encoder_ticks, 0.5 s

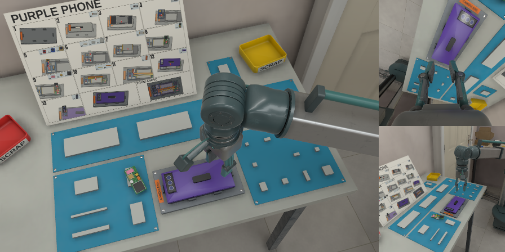R joints 22 101 241 223 0 -101 130, 890 -344 111, 0 0 -100, 47 -88 0, 34. Torso joints 531. Base. Camera 1011 -22 813, -10 -52 -85, -97 24 -4
2302,3193,241,223,2048,902,3526,34,531,0,0,2048

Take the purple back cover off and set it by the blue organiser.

2296,3159,263,245,2051,938,3849,34,531,0,0,2048
